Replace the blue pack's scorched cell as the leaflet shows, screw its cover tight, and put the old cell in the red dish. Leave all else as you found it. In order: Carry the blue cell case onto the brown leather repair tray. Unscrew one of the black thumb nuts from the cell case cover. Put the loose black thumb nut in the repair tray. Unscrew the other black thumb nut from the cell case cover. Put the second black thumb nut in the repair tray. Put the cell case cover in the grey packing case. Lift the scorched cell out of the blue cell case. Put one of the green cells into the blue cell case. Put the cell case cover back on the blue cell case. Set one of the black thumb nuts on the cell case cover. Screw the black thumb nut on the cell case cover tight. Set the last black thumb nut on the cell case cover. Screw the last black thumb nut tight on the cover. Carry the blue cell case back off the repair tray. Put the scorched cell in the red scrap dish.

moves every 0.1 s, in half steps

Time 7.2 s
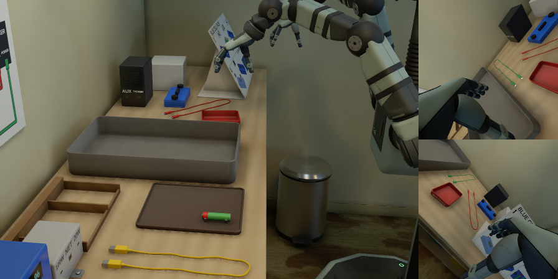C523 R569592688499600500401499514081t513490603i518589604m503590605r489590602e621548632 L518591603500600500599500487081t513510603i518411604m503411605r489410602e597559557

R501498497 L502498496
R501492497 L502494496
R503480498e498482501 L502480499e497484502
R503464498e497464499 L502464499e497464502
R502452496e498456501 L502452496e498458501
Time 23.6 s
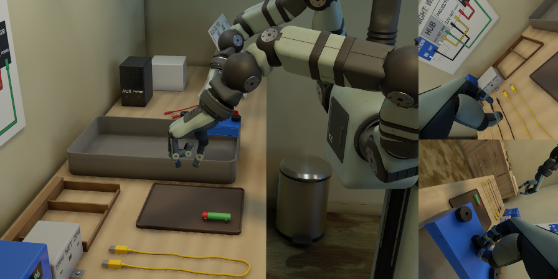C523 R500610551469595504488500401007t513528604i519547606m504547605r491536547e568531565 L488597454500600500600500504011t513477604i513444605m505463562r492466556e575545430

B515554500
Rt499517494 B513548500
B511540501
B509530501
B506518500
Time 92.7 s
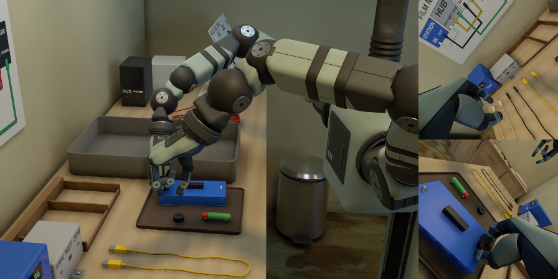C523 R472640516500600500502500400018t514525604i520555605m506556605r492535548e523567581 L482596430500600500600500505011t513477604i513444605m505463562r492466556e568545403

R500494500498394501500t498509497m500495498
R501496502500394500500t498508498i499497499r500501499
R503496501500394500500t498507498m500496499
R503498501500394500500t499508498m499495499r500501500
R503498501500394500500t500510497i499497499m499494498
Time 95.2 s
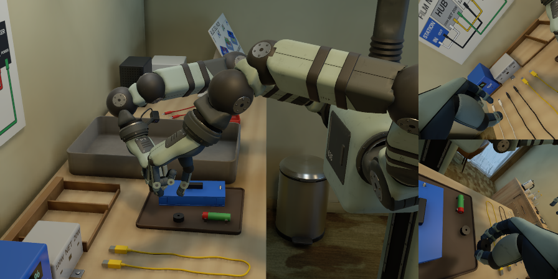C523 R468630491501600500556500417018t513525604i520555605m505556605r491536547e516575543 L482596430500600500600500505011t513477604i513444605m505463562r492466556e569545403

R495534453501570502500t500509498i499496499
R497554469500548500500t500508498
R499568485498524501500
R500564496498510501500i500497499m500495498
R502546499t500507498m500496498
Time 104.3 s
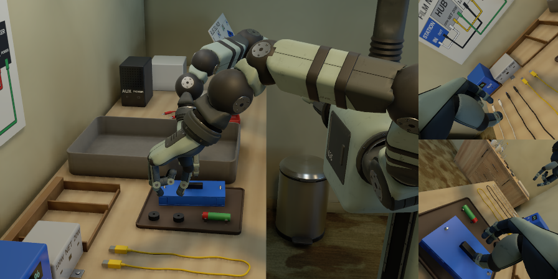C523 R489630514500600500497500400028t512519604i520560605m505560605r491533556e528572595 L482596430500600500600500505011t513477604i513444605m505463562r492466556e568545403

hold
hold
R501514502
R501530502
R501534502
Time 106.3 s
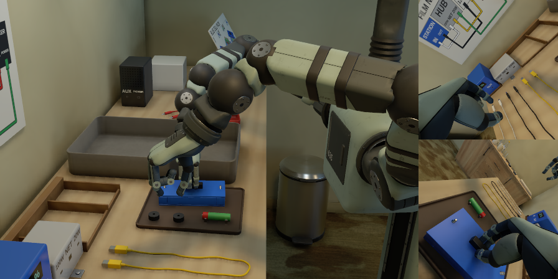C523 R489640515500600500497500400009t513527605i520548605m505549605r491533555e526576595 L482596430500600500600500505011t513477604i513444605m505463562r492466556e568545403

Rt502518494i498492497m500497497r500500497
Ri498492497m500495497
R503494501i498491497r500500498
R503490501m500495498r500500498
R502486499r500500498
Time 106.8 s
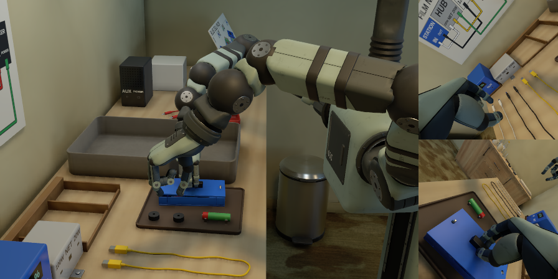C523 R489639515500600500497500400007t513529604i520548606m505549604r491534552e526576595 L482596430500600500600500505011t513477604i513444605m505463562r492466556e568545403

R502482499r500500498
R503476501
R503472501r500501498
R500468500
R502470499498498501500
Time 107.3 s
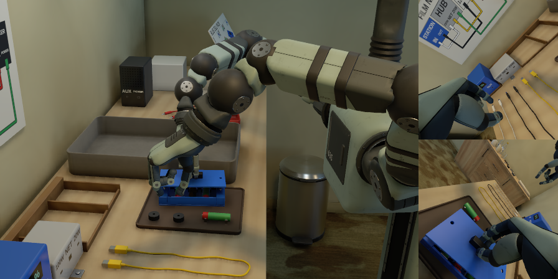C523 R489632515500600500497500400007t512529604i520548606m506549605r491535549e527573595 L482596430500600500600500505011t513477604i513444605m505463562r492466556e568545403

R503480501r500501498
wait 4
R502500499
hold
hold
hold
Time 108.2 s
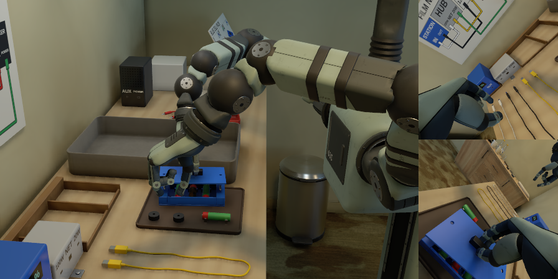C523 R489630515500600500498500400007t512529604i520548606m506549605r491536547e528572595 L482596430500600500600500505011t513477604i513444605m505463562r492466556e568545403

R502468499e500492496 L504508528e483506500
R501436504e509478495 L508520559500502500500e471504509
R500416522501502502500e520466503 L510530582e467494526
R501414547500506500500 L513536600500502500500
R499440582500508500500 L514540615
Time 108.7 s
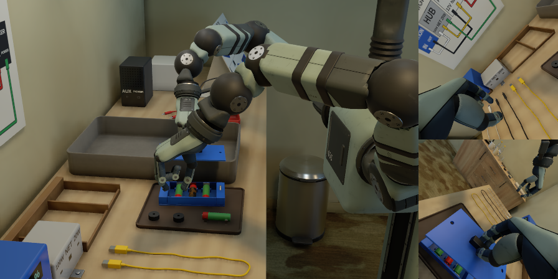C523 R489614519500600500496500400007t512529604i520548606m506549605r491536547e533565596 L483603447500600500600500503011t513477604i513444605m505463562r492466556e562544408

R497474610500510500500 L513542619500504500500
R495492622500512500500 L513542617
R494502620500512500500 L515542616500504500500
R497524610502510499500e533524541 L514542615
R499548592502508499500t503515495r500501500 L514542615502502499500
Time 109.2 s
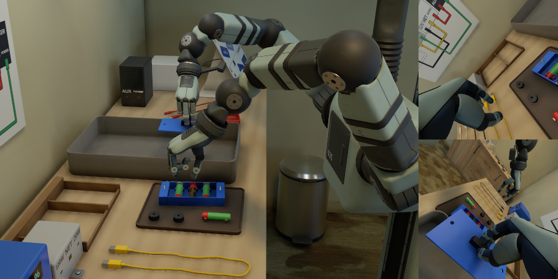C523 R487613551500600500485500401007t512529604i520548606m506549605r491536547e545568610 L486614480500600499600500501011t513477604i513444605m505463562r492466556e549540431

R498582556 L513542613502502499500
R500608522503502501500 L512544611501504502500
R503608501 L512544605501504502500
R503592497 L512544594
R503570497 L510544565502502499500
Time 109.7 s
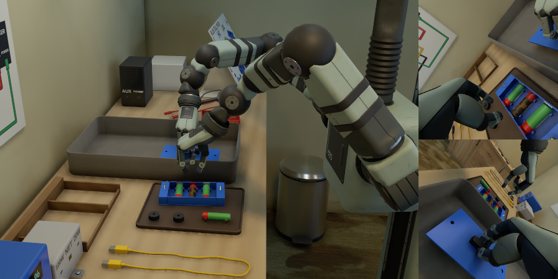C523 R486639559500600501483501401007t513529604i520548606m506549605r491536547e546579616 L489627510500600499600500498011t513477604i513444605m505463562r492466556e541544459

R503548497t502511497i498493497m499496498 L507542534
R503522497t501504499i499498499m500498499 L504526511
Rt500499500i500501500m500501500
hold
Ri500501500m500501500 L501498497
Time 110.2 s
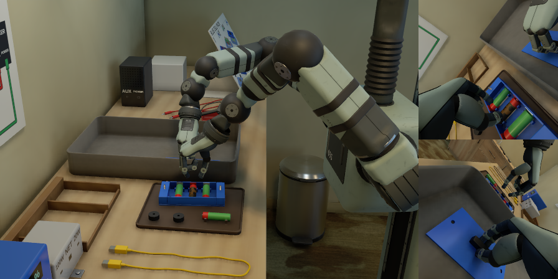C523 R487646559499600501483501401011t512527605i520550606m506551605r491536547e546582616 L489633515500600500600500497011t513477604i513444605m505463562r492466556e539547464

Rt501500500i500501500m500501500
Rt500497500i500503500m500503500
Rt500493500i500508500m500507500r500499502
R501498497r500499504
Rt500496500r500499504
Rt500499500r500499505
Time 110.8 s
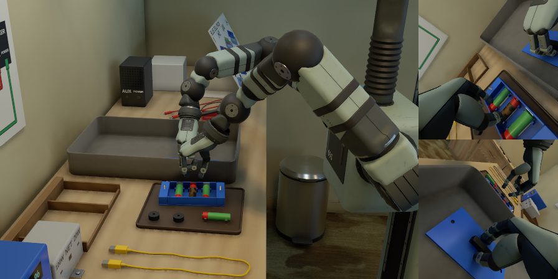C523 R486646559499600501483501401024t512521605i520558606m506558605r491535551e546582616 L489633515500600500600500497011t513477604i513444605m505463562r492466556e539547464

Rr500499504
R502496499r500499504
R502484499
R501472497
R503460497e499494496
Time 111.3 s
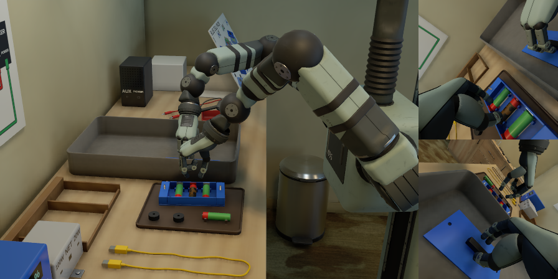C523 R486642559499600501483501401025t512521605i520558606m506558605r491534556e546581616 L489633515500600500600500497011t513477604i513444605m505463562r492466556e539547464

R504454499
R502470499
hold
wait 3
R503498497
L500500496
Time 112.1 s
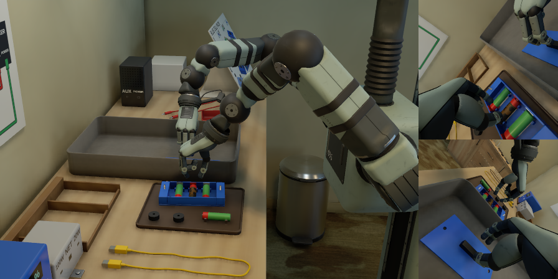C523 R486637559499600501483501401025t512521605i520558606m506558605r491534556e546579616 L489633515500600500600500497011t513477604i513444605m505463562r492466556e539547464

hold
R501498497
hold
R503498497
L501502497
L499514498
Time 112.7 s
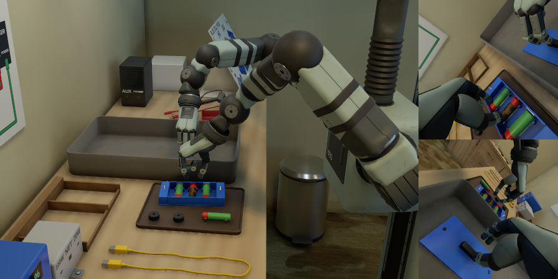C523 R487637559499600501483501401025t512521605i520558606m506558605r491534556e546579616 L489634515500600500600500497011t513477604i513444605m505463562r492466556e538547464

L499528498
L499536498
L499536498
L501534497501498502500
L501528497
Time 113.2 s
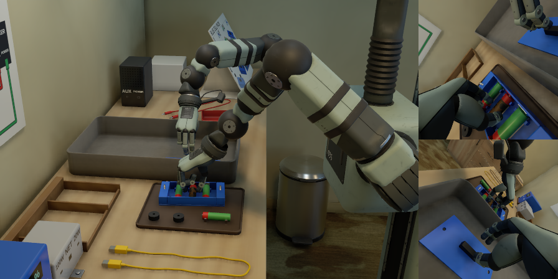C523 R486637559499600501483501401025t512521605i520558606m506558605r491534556e546579616 L488643514500600500600500498011t513477604i513444605m505463562r492466556e535552466

L504522499500500500500
L504518499t500498500i500501500
L501510497t500495500i501504500
hold
Lt500495499
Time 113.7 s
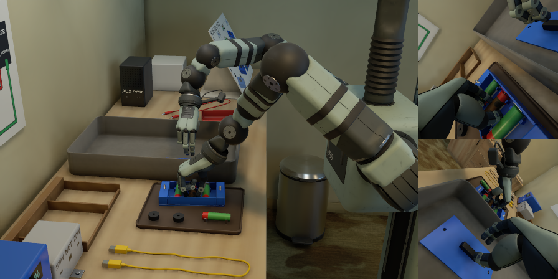C523 R487637559499600501483501401025t512521605i520558606m506558605r491534556e546579616 L488646514499600500600501498008t513476605i513446605m505463562r492466556e534554468

Lt500488497i501510497m500500498r500500498
Lt501482494i502516494m500500497
Li502516494r500500497
L501500497m500500497
L501494497r500500498
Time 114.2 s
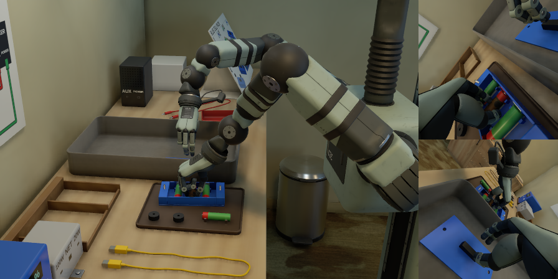C523 R487637559499600501483501401025t512521605i520558606m506558605r491534556e546579616 L488646514500600500600500498005t513473604i513449604m505463559r492466552e534554467

L501484497m500500497r500500498
L504474499r500500498
L504468499
L502462499m500500498r500500498
L501462497
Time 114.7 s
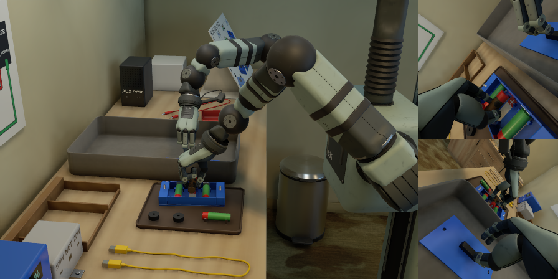C523 R487637559499600501483501401025t512521605i520558606m506558605r491534556e546579616 L488638515500600500600500498005t513473604i513449605m505463556r492466550e536550466

L501464497
L501478497m500500498r500499498
L502492499
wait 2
Lm500499499r500499499
Rt500497501i499504501m499497498
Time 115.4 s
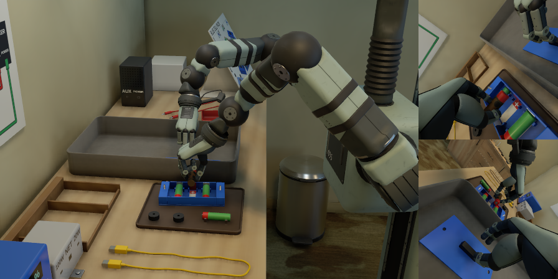C523 R486637559499600501483501401025t512521605i520558606m506558605r491534556e546579616 L488635514500600500600500498005t513473604i513449605m505463553r492465547e538548464

Rt500488502i498515502m499486489
Rt500477500i495524500m499479473
Rt500473498i494525497m500484468
Ri495517496m501493473
Rm501499483
